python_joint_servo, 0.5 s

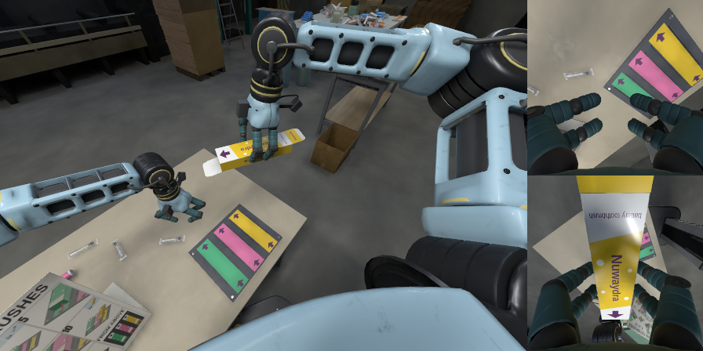R joints 120 45 -102 106 -65 83 57, 447 -120 1270, 5 18 -98, -100 -4 -5, 46, tips 19 -31 131, 19 31 131, -19 31 131, -19 -31 131. L joints 90 35 -107 99 -91 74 -47, 455 119 1039, -4 0 -100, -36 -93 1, 31, tips 19 24 109, 19 -23 109, -19 -23 109, -19 24 109. Torso joints 870. Base. Head -20 50. Camera 127 -27 1565, 60 -22 -77, -34 -94 0
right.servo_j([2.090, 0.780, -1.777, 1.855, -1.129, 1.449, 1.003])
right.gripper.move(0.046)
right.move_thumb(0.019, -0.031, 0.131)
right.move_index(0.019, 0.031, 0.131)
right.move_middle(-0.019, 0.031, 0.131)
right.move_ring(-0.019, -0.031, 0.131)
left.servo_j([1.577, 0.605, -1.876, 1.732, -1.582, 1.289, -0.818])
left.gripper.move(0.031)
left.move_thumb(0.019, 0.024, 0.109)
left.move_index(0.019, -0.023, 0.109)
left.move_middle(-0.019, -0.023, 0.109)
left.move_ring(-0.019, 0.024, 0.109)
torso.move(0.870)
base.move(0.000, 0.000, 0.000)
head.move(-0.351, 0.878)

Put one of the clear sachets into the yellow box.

right.servo_j([2.090, 0.779, -1.776, 1.854, -1.128, 1.451, 1.003])
right.gripper.move(0.031)
right.move_thumb(0.019, -0.022, 0.129)
right.move_index(0.019, 0.017, 0.128)
right.move_middle(-0.019, 0.017, 0.128)
right.move_ring(-0.019, -0.018, 0.128)
left.servo_j([1.473, 0.612, -1.978, 1.597, -1.670, 1.130, -1.766])
left.move_index(0.019, -0.024, 0.109)
left.move_middle(-0.019, -0.024, 0.109)
left.move_ring(-0.019, 0.024, 0.110)
head.move(-0.349, 0.877)
